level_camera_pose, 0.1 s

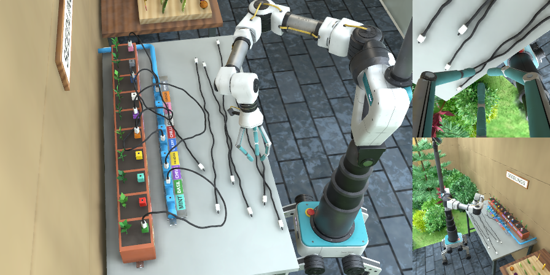R 181 1365 998, 18 94 -29, 91 -5 41, 26, tips 0 -20 200, 17 10 199, -17 10 200. Base. Camera 2294, 0 78 62, 100 0 0
R545841499518594471591495541026t500500500i500500500m500500500 B500500500

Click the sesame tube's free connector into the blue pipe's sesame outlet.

R542843508508599490588497548027
